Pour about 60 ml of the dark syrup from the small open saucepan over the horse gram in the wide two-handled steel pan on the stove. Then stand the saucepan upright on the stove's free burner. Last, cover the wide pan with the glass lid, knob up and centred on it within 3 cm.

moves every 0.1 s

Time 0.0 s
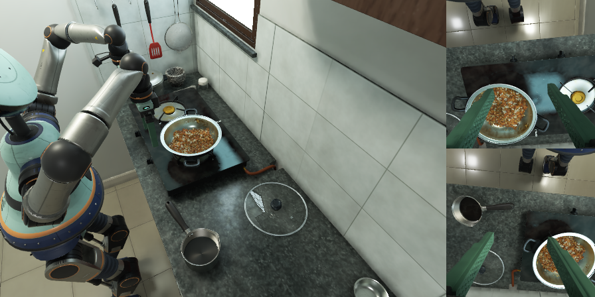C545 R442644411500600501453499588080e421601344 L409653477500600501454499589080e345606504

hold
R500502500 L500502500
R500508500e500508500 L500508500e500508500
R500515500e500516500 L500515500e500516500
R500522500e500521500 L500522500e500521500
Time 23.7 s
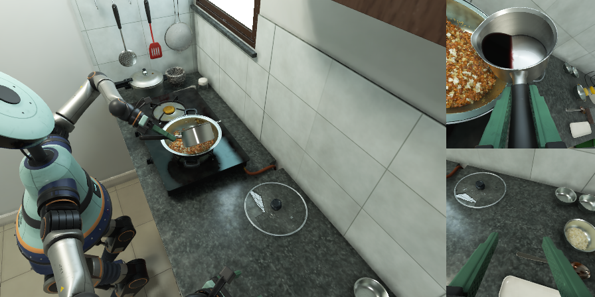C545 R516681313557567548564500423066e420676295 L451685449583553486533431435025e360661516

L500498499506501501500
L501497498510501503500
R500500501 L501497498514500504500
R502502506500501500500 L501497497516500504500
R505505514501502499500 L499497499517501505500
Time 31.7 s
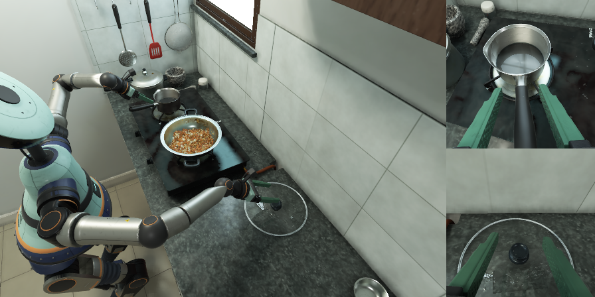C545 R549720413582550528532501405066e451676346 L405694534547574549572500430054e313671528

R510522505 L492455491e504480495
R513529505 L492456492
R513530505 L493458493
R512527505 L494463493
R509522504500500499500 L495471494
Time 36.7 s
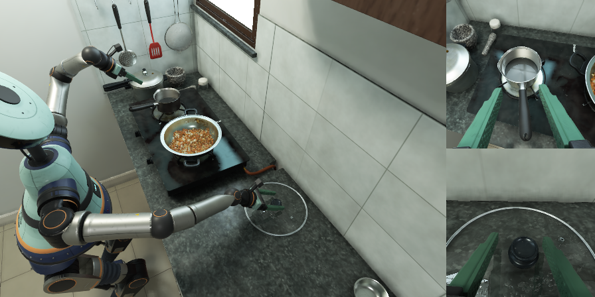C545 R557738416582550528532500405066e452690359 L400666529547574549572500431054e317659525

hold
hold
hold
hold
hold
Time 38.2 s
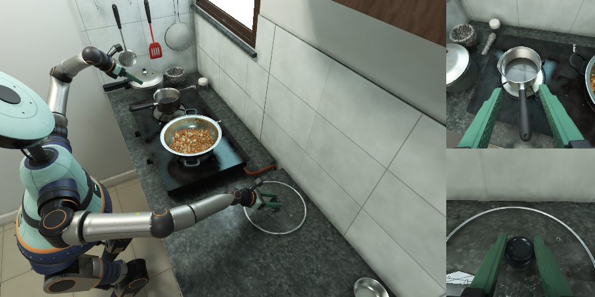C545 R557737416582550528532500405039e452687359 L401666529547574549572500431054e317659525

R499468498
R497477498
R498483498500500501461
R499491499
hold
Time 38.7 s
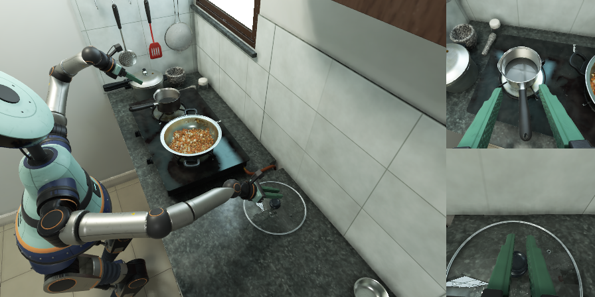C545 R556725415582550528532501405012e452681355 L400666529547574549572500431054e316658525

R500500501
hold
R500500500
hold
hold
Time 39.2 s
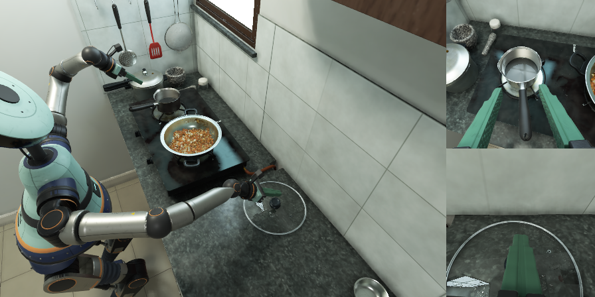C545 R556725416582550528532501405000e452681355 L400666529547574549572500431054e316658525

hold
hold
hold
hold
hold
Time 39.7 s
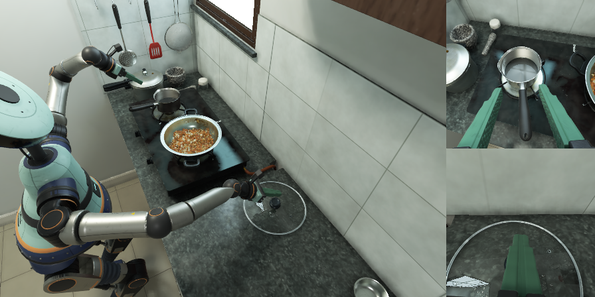C545 R556725416582550528532501405000e452681355 L400666529547574549572500431054e316658525

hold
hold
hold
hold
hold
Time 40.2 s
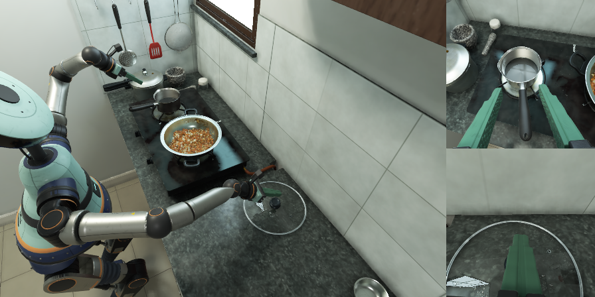C545 R556725416582550528532501405000e452681355 L400666529547574549572500431054e316658525

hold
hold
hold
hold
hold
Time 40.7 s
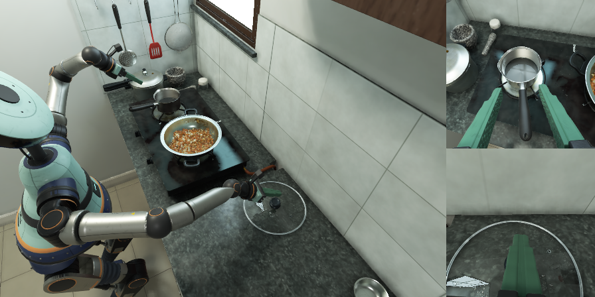C545 R556725416582550528532501405000e452681355 L400666529547574549572500431054e316658525

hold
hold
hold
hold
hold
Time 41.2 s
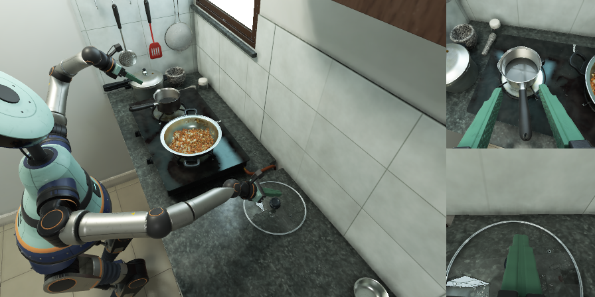C545 R556725416582550528532501405000e452681355 L400666529547574549572500431054e316658525

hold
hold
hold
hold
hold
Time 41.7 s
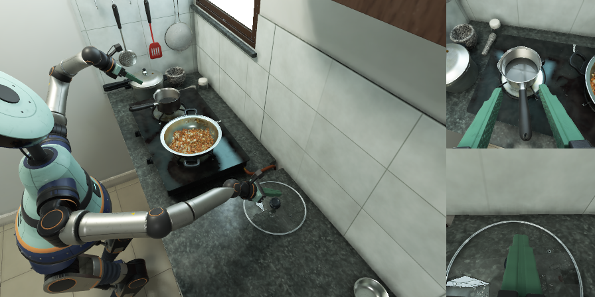C545 R556725416582550528532501405000e452681355 L400666529547574549572500431054e316658525

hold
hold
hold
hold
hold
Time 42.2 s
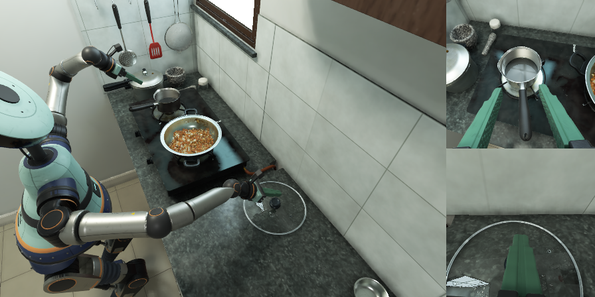C545 R556725416582550528532501405000e452681355 L400666529547574549572500431054e316658525

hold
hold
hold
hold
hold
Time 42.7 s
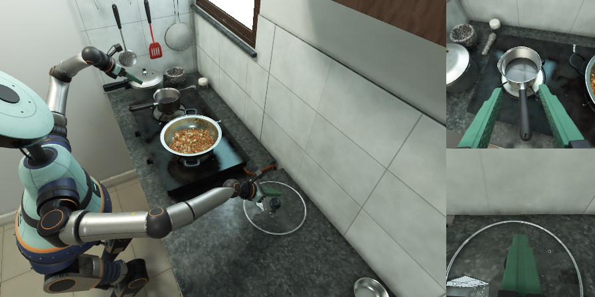C545 R556725416582550528532501405000e452681355 L400666529547574549572500431054e316658525

hold
R500500500500500500540
R500500500500500500540
R500500500500500500540
R500500500500500500540
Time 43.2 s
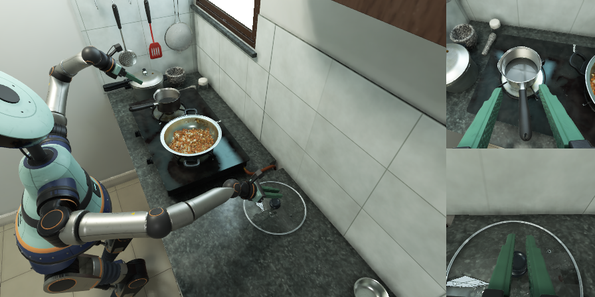C545 R556725416582550528532501405020e452681355 L400666529547574549572500431054e316658525

R500500500500500500540
R500500500500500500537
hold
hold
hold
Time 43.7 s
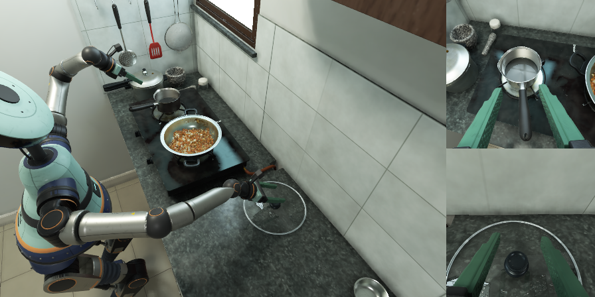C545 R556725416582550528532501405065e452681355 L400666529547574549572500431054e316658525

hold
R500502500
R500509500
R500517501
R500525501
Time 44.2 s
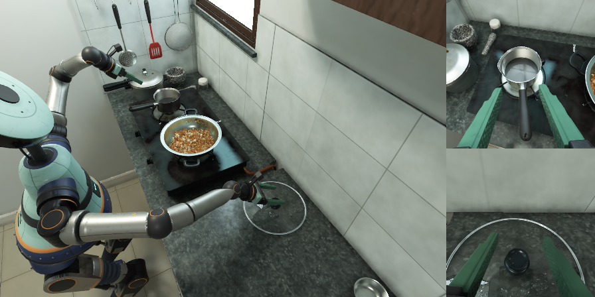C545 R556729416582550528532501405066e452683356 L400666529547574549572500431054e316658525

R500527501
R500523501
R500515500
R500507501
hold
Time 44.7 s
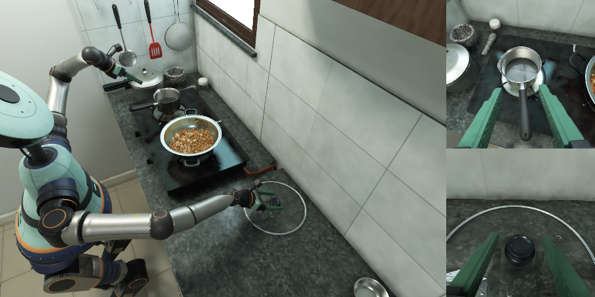C545 R556739416582550528532501405066e452689358 L400666529547574549572500431054e316658525

R500500500
hold
R500500499
hold
hold
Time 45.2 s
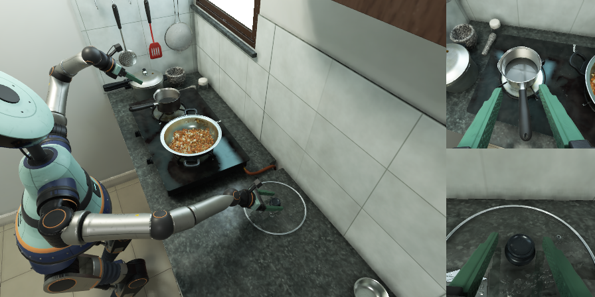C545 R556739416582550528532501405066e452689358 L400666529547574549572500431054e316658525

hold
hold
hold
hold
hold
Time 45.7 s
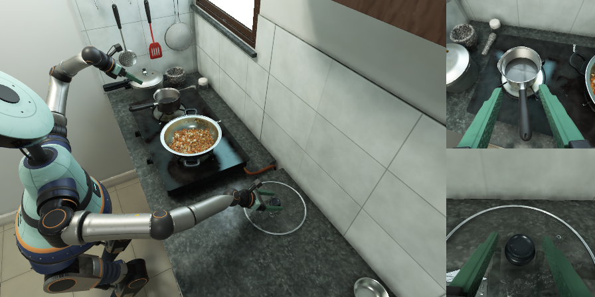C545 R556739416582550528532501405066e452689358 L400666529547574549572500431054e316658525

hold
R500500500499500500460
R500500500499500500460
R500500500500500500460
R500500500500500500460
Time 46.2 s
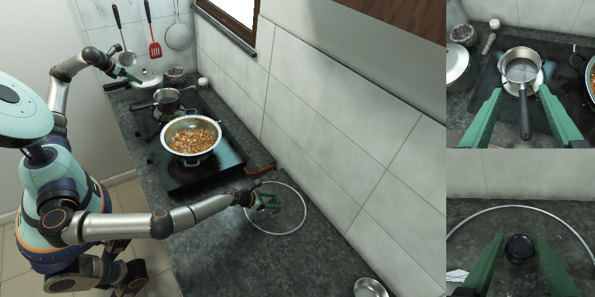C545 R556739416582550528532500405045e452689358 L400666529547574549572500431054e316658525

R500500500500500500460
R500500501500500500460
hold
hold
hold
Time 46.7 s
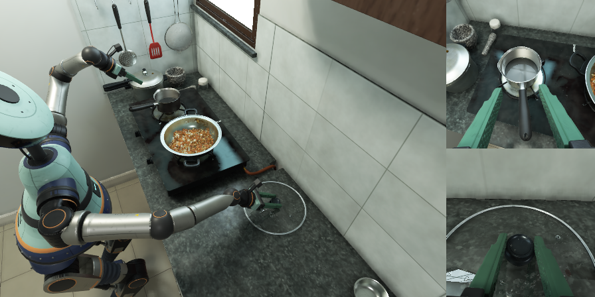C545 R556739416582550528532500405039e452689358 L400666528547574549572500431054e316658525

hold
hold
hold
R499493500
R499485499
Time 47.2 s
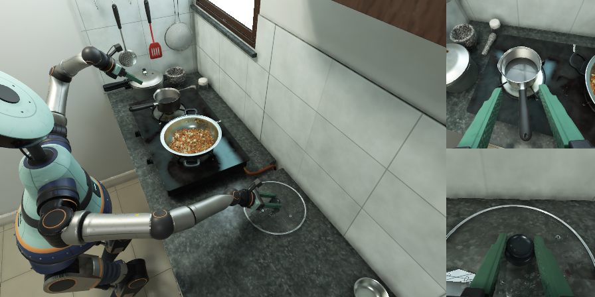C545 R556739416582551528532500405039e452688358 L400666529547574549572500431054e316658525

R499474498
R497469498
R498472499501500499500
R499479499
R499488500e499490498
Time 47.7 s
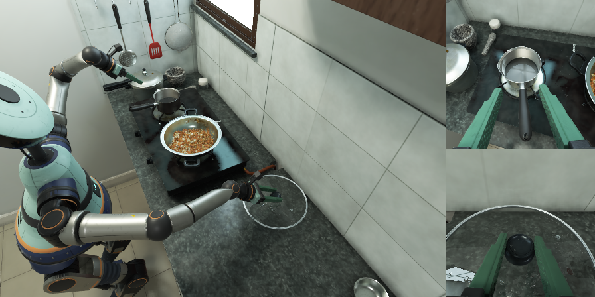C545 R555726415582550528532500405039e452682354 L400666529547574549572500431054e317658525

Re499493500
hold
hold
hold
hold
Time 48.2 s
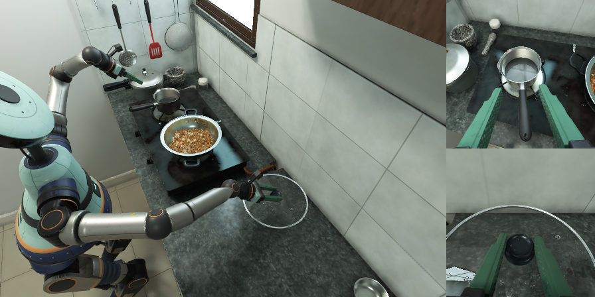C545 R555725415582550528532500405039e452680354 L400666529547574549572500431054e317659525

hold
hold
hold
hold
hold
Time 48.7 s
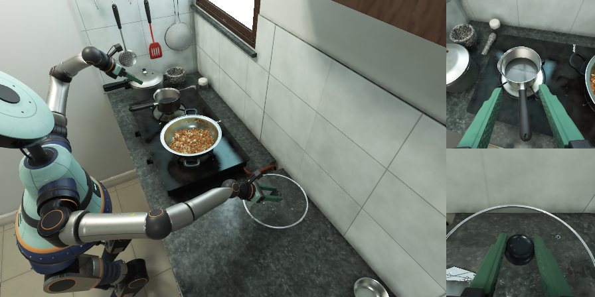C545 R555725415582550528532500405039e452680354 L400666529547574549572500431054e317659525

hold
R499497500
R498490500
R497482500
R496471500
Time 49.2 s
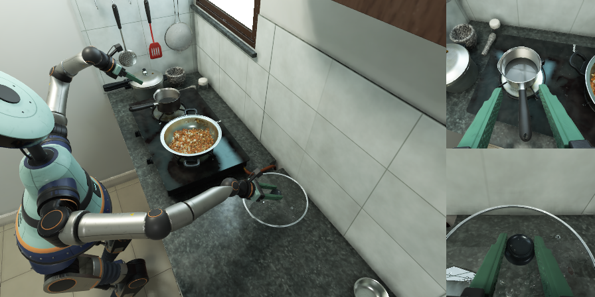C545 R554722415582550528532500405039e452678353 L401666529547574549572500431054e317659525

R494463501500499499500
R493454501
R492450501500499500500
R489449504500498500500
R484451508501497499500
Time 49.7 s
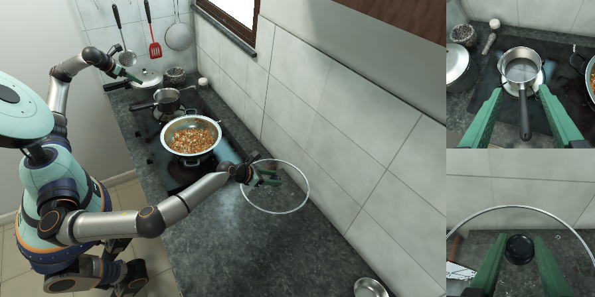C545 R550698416581551530534500406039e449668349 L400666529547574549572500431054e317659525

R476457515501496499500
R469466521500494499500e493480494
R463478527500492499500e494483494
R460490530500492500500e495489495
R459496532500491500500e497492498
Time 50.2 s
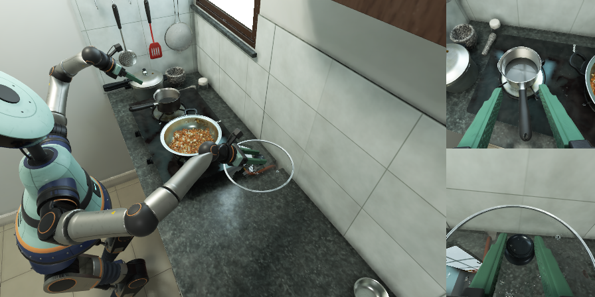C545 R532683428577550539545500411039e446659345 L400666529547574549572500431054e317659525

R458498534501490500500e497492500
R457498534501490500500e498494502
R456499533500491500500e499495505
R457498533500491500500e498494507
R457498533500491500500e498494509
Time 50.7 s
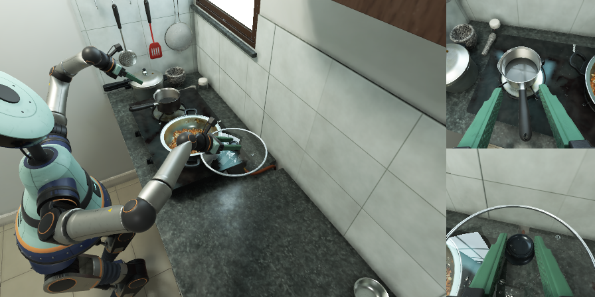C545 R509683446569550552560500420039e445655347 L400666529547574549572500431054e317659525

R458499532500491500500e499495511
R458499533501490500500e498493513
R458499533501490499500
R457498532500491499500
R456499532500491500500
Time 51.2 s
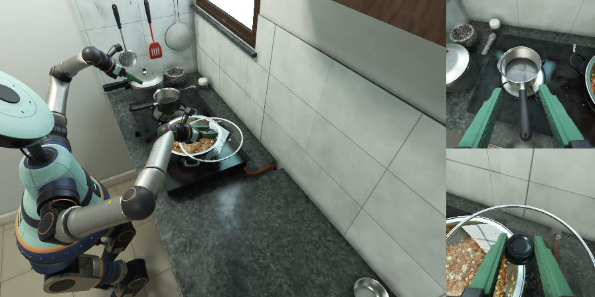C545 R485683464559550563573500432039e444652354 L400666529547574549572500431054e317659525

R458500531500491500500
R463502528500492500500e497496519
R467504524500493500500e497497518
R476504518501495500500e498499513
R484504512501496500500e499500509
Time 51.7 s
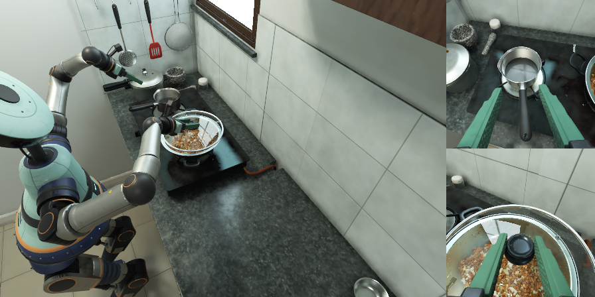C545 R466685478550550571582500443039e442651364 L400666529547574549572500431054e317658525

R493502505
R497500501
hold
hold
hold
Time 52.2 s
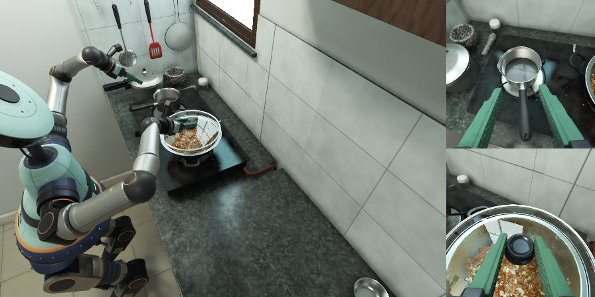C545 R464686479548550572583500444039e442651365 L400666529547574549572500431054e316658525

hold
hold
hold
hold
hold
